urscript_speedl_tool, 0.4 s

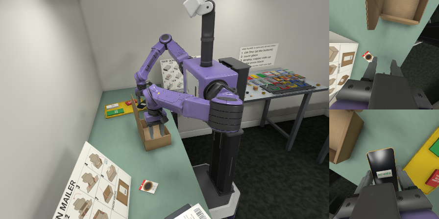R -205 641 1179, -4 100 -7, -88 -1 47, 68. L -78 544 686, -3 100 -1, 94 3 33, 40. Base. Camera 1555, -4 51 86, 100 7 0

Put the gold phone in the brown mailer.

speedl(in_tool([0.184, -0.158, 0.010, 0.07, 0.00, -0.77]), a=5) # right
rq_move(79) # right
speedl(in_tool([0.000, 0.000, 0.000, 0.00, 0.00, 0.00]), a=5) # left
rq_move(147) # left
set_base([0.000, 0.000, 0.000])
